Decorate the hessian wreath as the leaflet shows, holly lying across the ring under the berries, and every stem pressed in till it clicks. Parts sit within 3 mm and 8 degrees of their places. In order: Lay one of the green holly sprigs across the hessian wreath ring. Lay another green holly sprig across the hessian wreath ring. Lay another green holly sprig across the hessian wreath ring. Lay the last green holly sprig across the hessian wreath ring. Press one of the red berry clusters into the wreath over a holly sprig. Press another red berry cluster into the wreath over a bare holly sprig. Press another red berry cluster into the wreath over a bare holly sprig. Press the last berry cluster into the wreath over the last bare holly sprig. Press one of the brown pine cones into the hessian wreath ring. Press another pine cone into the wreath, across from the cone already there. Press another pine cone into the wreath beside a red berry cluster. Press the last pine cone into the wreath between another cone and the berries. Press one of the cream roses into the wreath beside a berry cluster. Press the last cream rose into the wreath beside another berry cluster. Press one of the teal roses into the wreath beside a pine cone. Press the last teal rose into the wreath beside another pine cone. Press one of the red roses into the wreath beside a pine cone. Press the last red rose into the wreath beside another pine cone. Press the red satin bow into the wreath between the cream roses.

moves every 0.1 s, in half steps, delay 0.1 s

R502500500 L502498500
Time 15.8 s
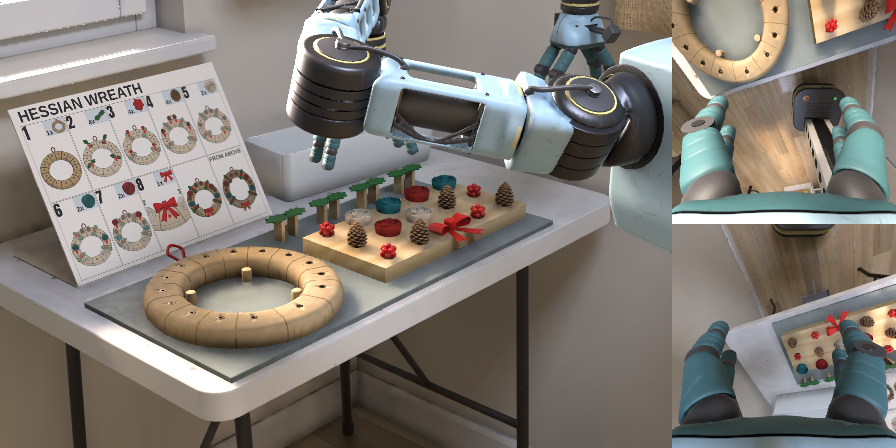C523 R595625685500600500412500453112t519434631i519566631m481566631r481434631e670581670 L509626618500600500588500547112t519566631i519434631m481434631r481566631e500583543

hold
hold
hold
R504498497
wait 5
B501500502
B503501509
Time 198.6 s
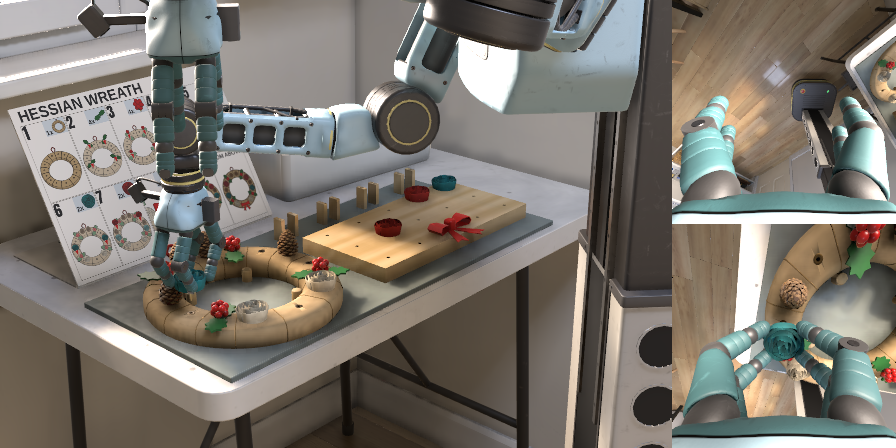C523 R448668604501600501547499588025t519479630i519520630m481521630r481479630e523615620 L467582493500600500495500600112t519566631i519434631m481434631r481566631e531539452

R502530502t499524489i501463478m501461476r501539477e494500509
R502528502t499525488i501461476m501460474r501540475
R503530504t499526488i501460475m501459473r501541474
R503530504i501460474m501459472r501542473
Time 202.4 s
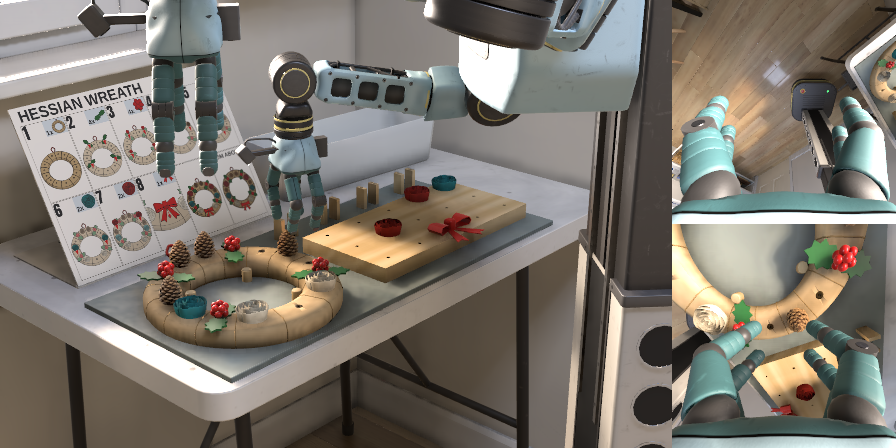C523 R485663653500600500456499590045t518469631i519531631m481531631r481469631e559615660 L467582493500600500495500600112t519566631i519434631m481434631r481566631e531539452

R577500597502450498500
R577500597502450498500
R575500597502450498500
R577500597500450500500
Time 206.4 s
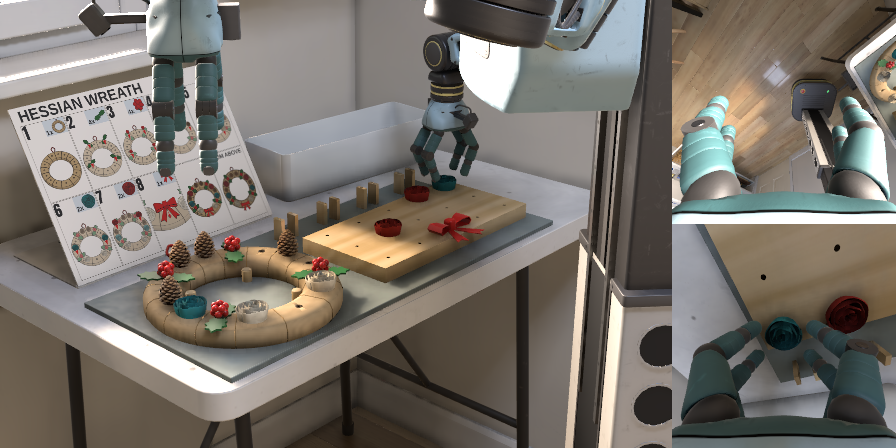C523 R549675736500600500412500453045t518469631i519531631m481531631r481469631e586594673 L467581493500600500495500600112t519566631i519434631m481434631r481566631e531539453

R502524500t500506500i500494500m500494500r500506500
R500514500t500503499i500495499m500495499r500504499
R500508500t500514496i500478494m500478494r500521494
Rt500505500i500495500m500495500r500504500
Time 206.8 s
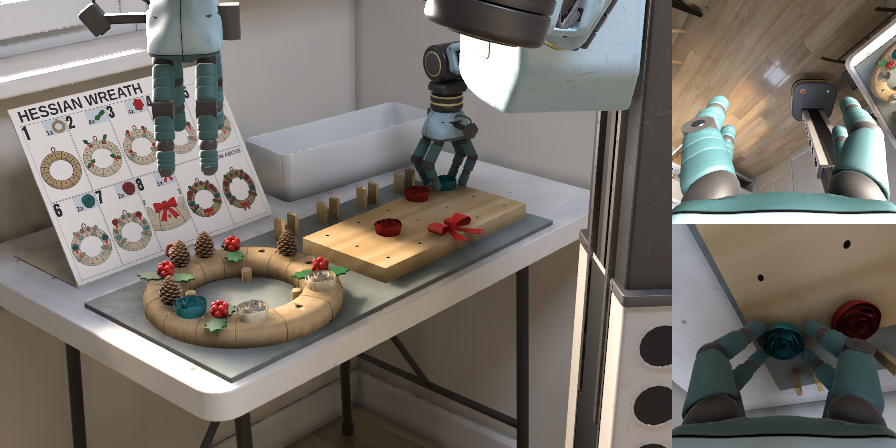C523 R549679736500600500412500452033t518475630i519524630m481524630r481475630e584596674 L467581493500600500495500600112t519566631i519434631m481434631r481566631e531539453

Ri500501501m500501501r500499501
Rt500509498i500486496m500486496r500515496
Rt500522491i500466484m500466484r500534484
Rt500524489i500462480m500462480r500537481
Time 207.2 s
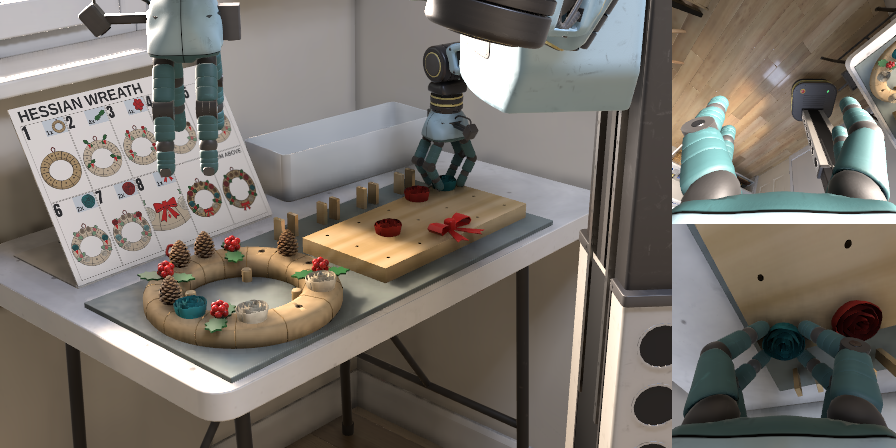C523 R549679736500600500412500452026t519479630i519521630m481521630r481478630e584596674 L467582493500600500495500600112t519566631i519434631m481434631r481566631e531539453

Rt500520491i500467483m500468483r500532484
Rr500532484
R502496500t499519492
R502488500m500468483
R502476500r500533483
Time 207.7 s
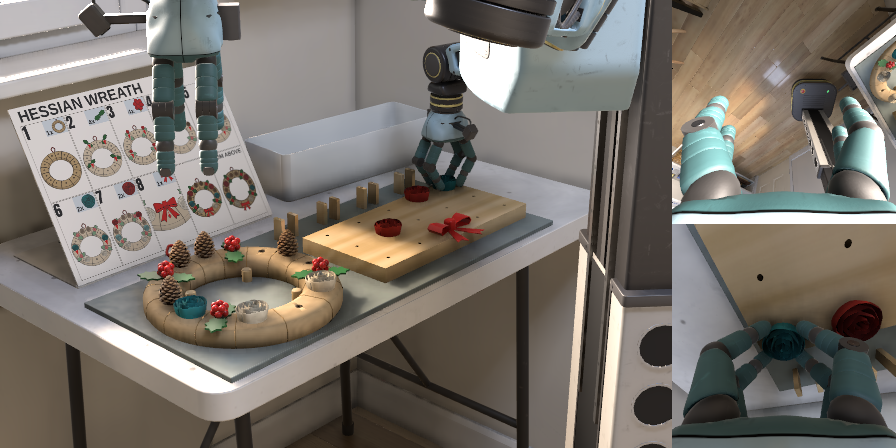C523 R549679736500600500412500452025t519479629i519520630m481520630r481479630e584596674 L467582493500600500495500600112t519566631i519434631m481434631r481566631e531539453

R502458498t499520492i500467482m500467483r500534483
R499434494
R485418477t499521491i500466481m500466481r500535481
R465416448t500523489i500462478m500463478r500538478e533494473
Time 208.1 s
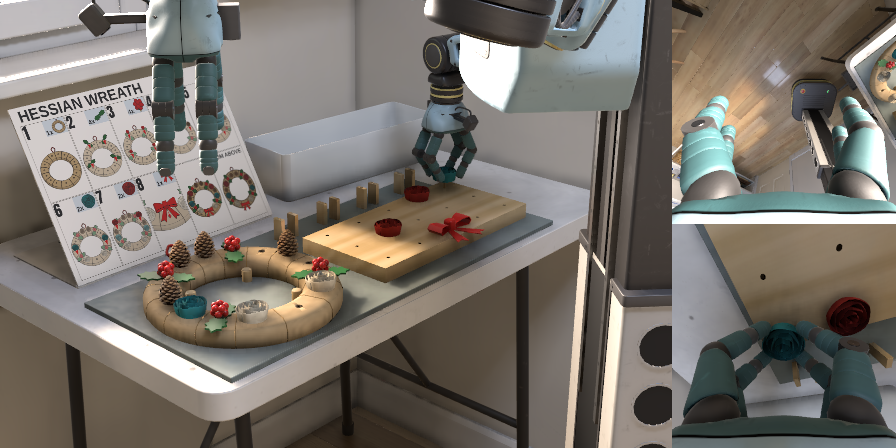C523 R549673735500600500412500452025t519479629i519520630m481520630r481479630e586594673 L467581493500600500495500600112t519566631i519434631m481434631r481566631e531539453

R445430419t499524489i500462477m500462477e522516459
R430456396i500463478e513528453
R419480384t499523490m500463478
R414494377
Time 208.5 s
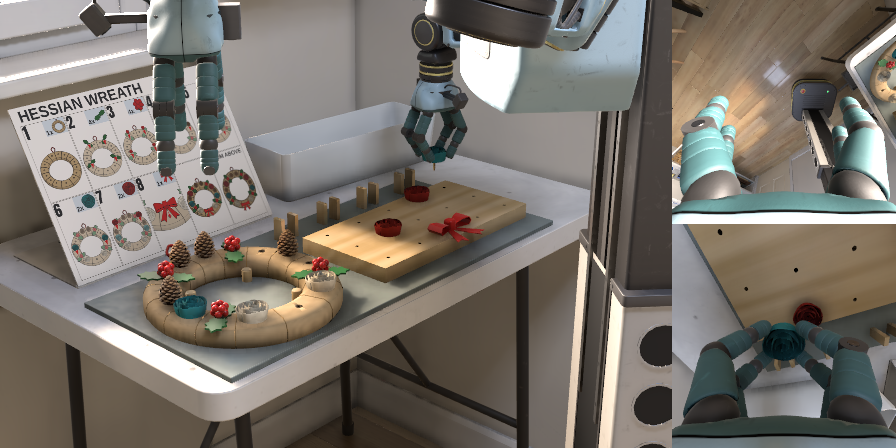C523 R542662725500600501412501452024t520480629i519520630m481520630r481479630e591595668 L467581493500600500495500600112t519566631i519434631m481434631r481566631e531539453

R413498375
R413500375
R413500373
R411500373
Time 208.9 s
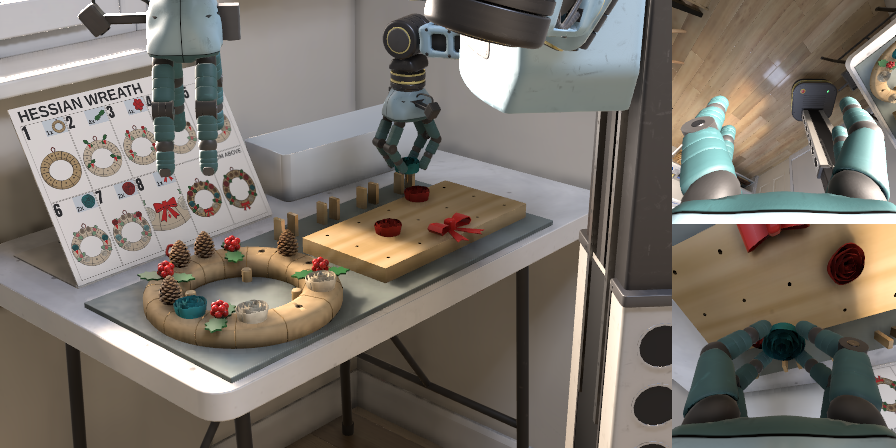C523 R528661706501600501412501452024t520480629i519520630m481520630r481479630e591599662 L467582493500600500495500600112t519566631i519434631m481434631r481566631e531539453

R413500373496500503500e468528494
R413500375
R413498375
R413498375
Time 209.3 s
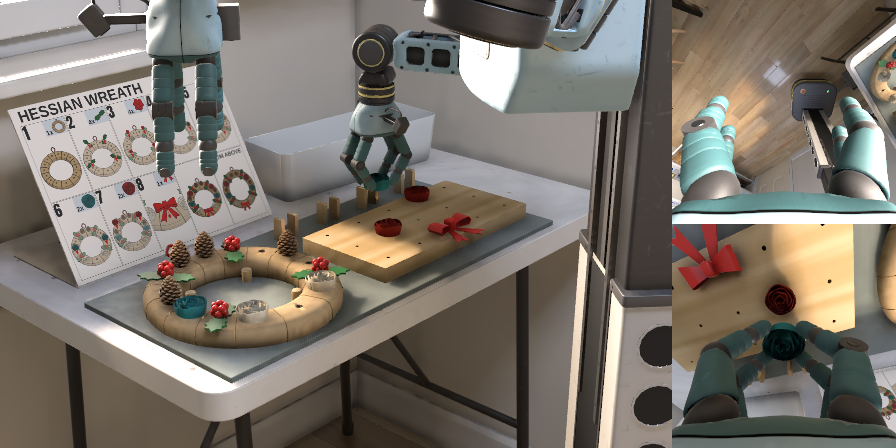C523 R514661685500600501412500453024t520480629i519520630m481520630r481479630e586603661 L467582493500600500495500600112t519566631i519434631m481434631r481566631e531539453

R413498375
R414498377
R419500384
R428502394
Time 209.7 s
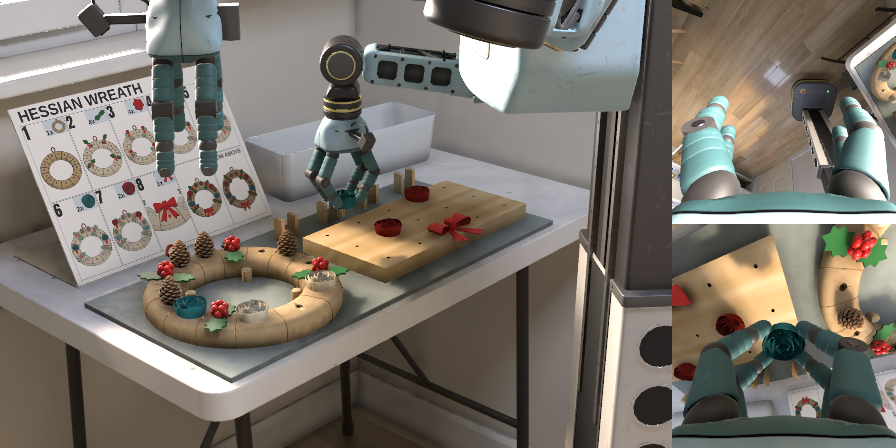C523 R500661665500600500412500453024t520480629i519520630m481520630r481479630e576610659 L467582493500600500495500600112t519566631i519434631m481434631r481566631e531539453

R441506412t498522490i501463478m501464478r501537478
R456506435i501463478m501464478r501537478
R473506458i501463478m501464478r501537478
R485504478i501463478m501463478r501537478
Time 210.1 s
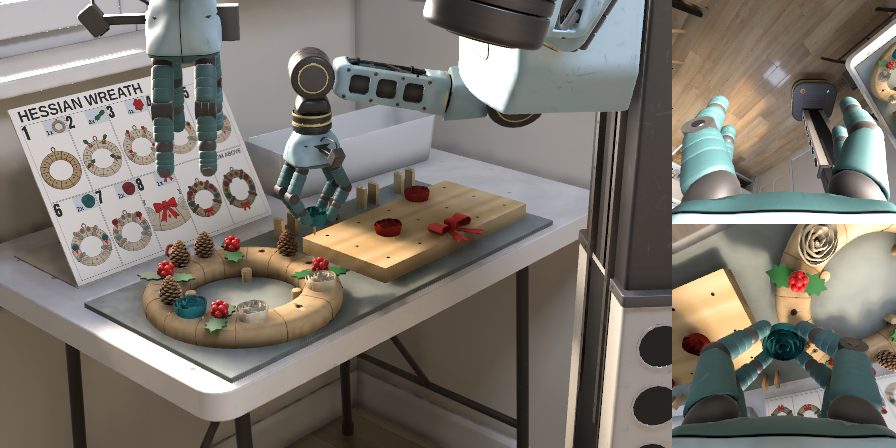C523 R490662650500600500412500453024t520480629i519520630m481520630r481479630e566615656 L467582493500600500495500600112t519566631i519434631m481434631r481566631e531539453

Ri501463478m501463478r501537478
Ri501463478m501463478r501537478
Ri501463478m501463478r501537478
Ri501463478m501463478r501537478
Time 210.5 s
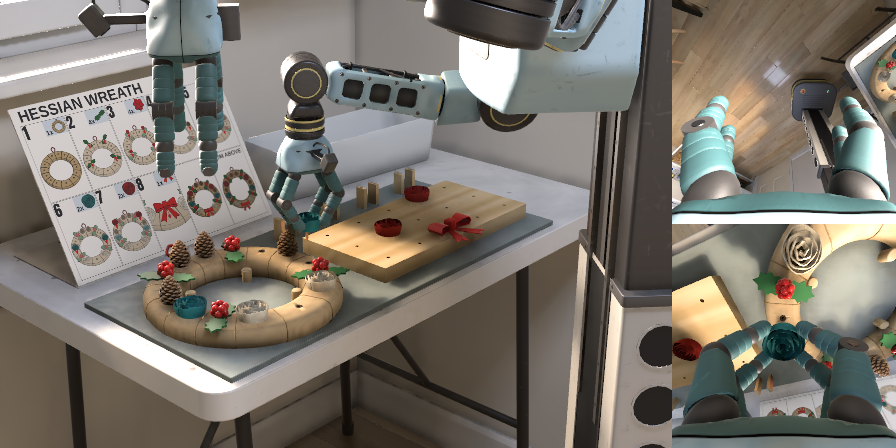C523 R488663647499600500412499453024t520480629i519520630m481520630r481479630e564616655 L467582493500600500495500600112t519566631i519434631m481434631r481566631e531539453

Ri502463478m502463477r502537478
Ri502463478m502463477r502537478
Ri502463478m502463478r502537478
R503500504i502463478m502463478r502537478
Ri502463478m502463478r502537478
Ri502463478m502463478r502537478
R502498502t498522491i502463478m502463478r502537478
Ri502463478m502463478r502537478
Ri502463478m502463478r502537478
R502502500i502463478m502463477r502537478
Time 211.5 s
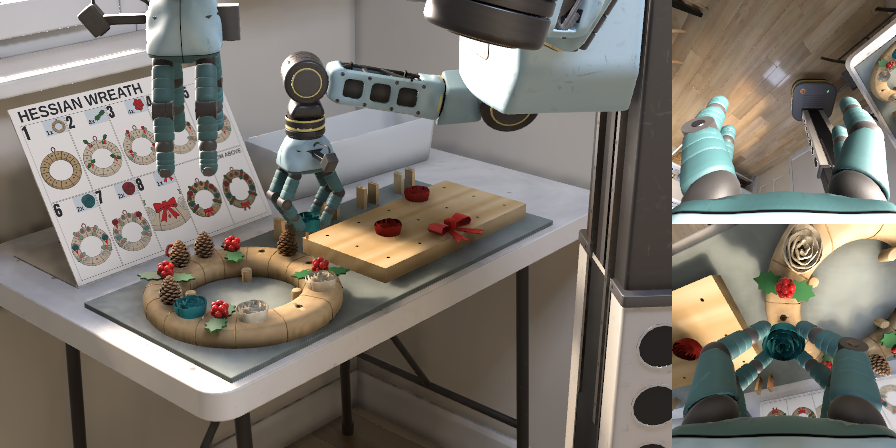C523 R488662648499600500412499453024t519480629i519520630m481520630r481479630e564616655 L467582493500600500495500600112t519566631i519434631m481434631r481566631e531539453

R504512499i502463478m502463477r502537478
R504524497i502463478m502463478r502537478
R505532497i502463478m502463478r502537478
R504536497i502463478m502463478r502537478
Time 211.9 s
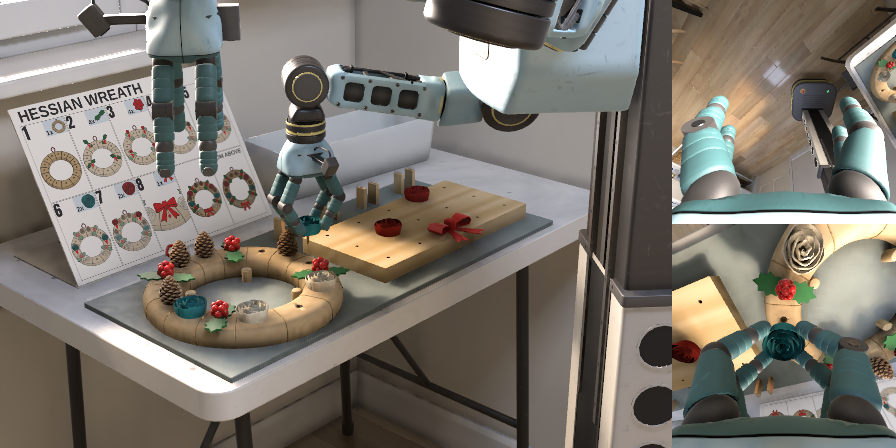C523 R488665647500600500412499453024t519480629i519520630m481520630r481479630e564616655 L467582493500600500495500600112t519566631i519434631m481434631r481566631e531539453

R504536499i502463478m502463478r502537478
R504534499i502463478m502463478r502537478
R504530501i502463478m502463478r502537478
R502528500t499523490i502461476m502461476r502539476
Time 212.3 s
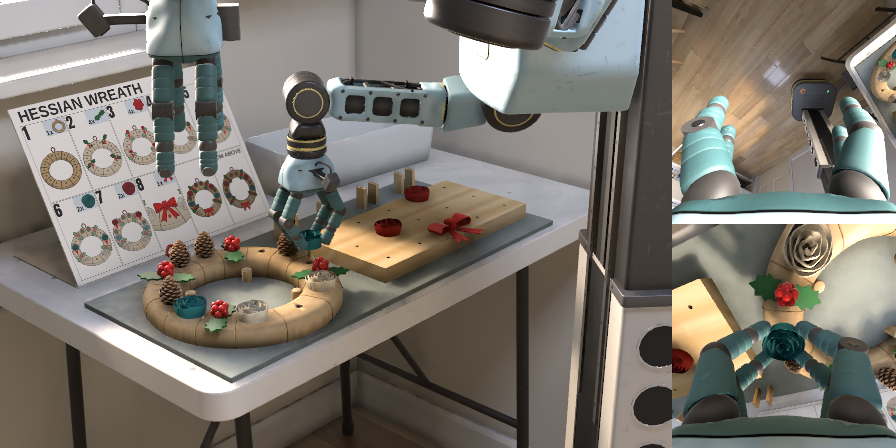C523 R488671647500600500412500453024t519480629i519520630m481520630r481479630e565616654 L467582493500600500495500600112t519566631i519434631m481434631r481566631e531539453

R502530502t499525489i502460474m502460474r502540474
R500530500i502460474m502460474r502541474
R502530502i502460474m502460474r502541474
R502528502i502460474m502460474r502541474
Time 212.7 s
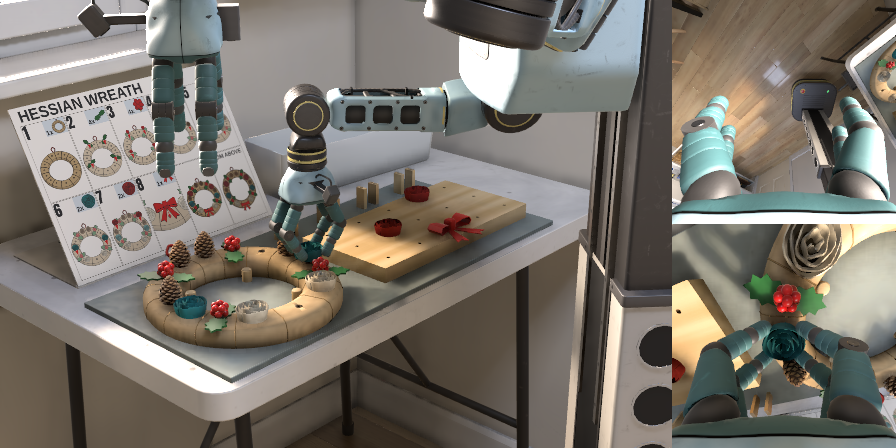C523 R488675647500600500412499452024t520480629i519520630m481520630r481479630e565616654 L467582493500600500495500600112t519566631i519434631m481434631r481566631e531539453

R502526502i502460474m502460474r502540474
R502522502i502460474m502460474r502540474
R502524502i502460474m502460474r502541474
Rt499526487
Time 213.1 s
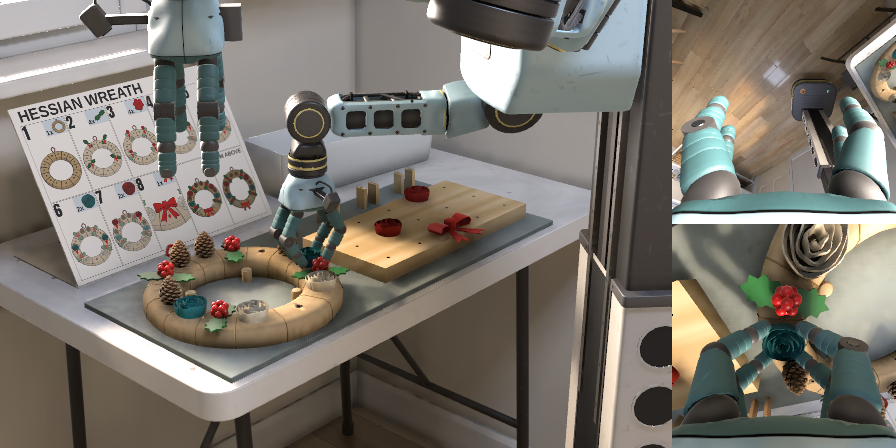C523 R488677647499600500412499452024t520480629i519519630m481519630r481479630e564616654 L468582492500600500495500600112t519566631i519434631m481434631r481566631e531539453

hold
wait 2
R504510501t499527486i500458472m500459472r500542472
R504500501t499521491i500466482m500466482r500534482e505502493
R504496501t499507498i500487496m500487496r500513496
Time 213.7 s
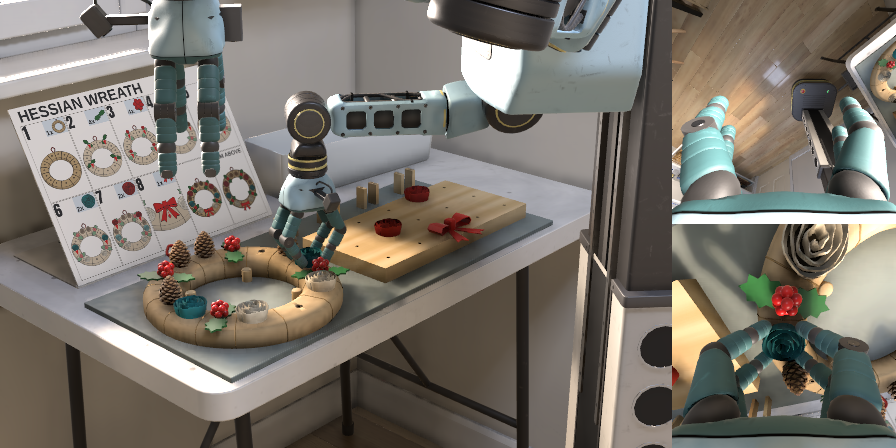C523 R488677647499600500412499452023t520480629i519520630m481519630r481480630e564616654 L468582493500600500495500600112t519566631i519434631m481434631r481566631e531539453

R502494502t500499500i500501500m500501500r500499500
R502492502t500497500i500503500m500503500r500497500
R502488502t500496500i500504500m500504500r500496500
R502478502
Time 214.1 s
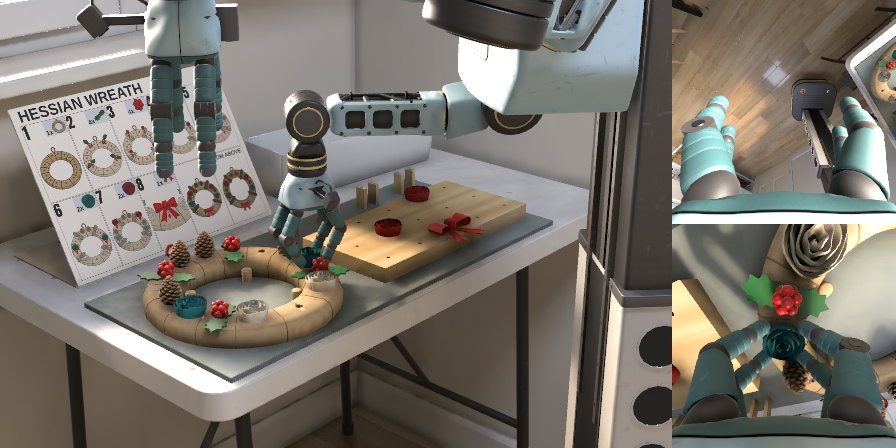C523 R488677647499600500412499452028t520478629i519523630m481522630r481477630e565617653 L467582493500600500495500600112t519566631i519434631m481434631r481566631e531539453

R504466501500502500500
R510450508500506500500i500502500m500502500r500499500
R520436520500510500500t499496501i500505500m500505500r500496500
R544440546500518500500t499495502i500505501m500505501r500495501
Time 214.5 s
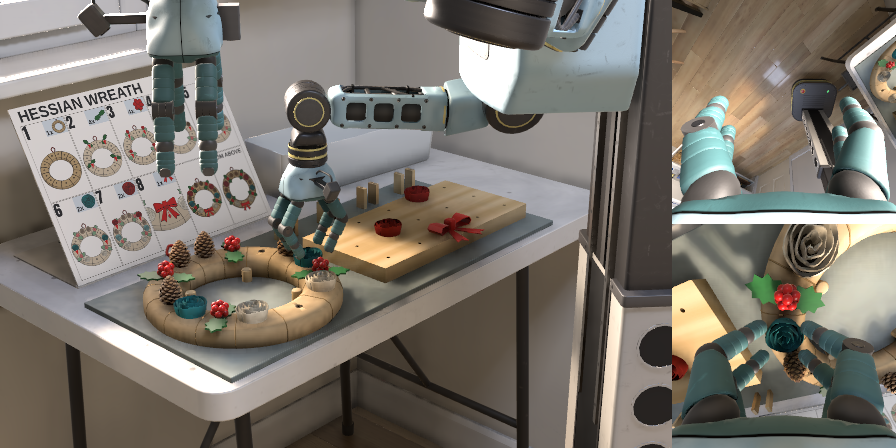C523 R489672647499600500412499453034t520475629i519525630m481525630r481475630e565616654 L467582493500600500495500600112t519566631i519434631m481434631r481566631e531539453

R568454572500522500500m500505501
R588474590500526498500t499497501i500503501r500497501
R596486601500526498500
R600496602500526498500e582460492
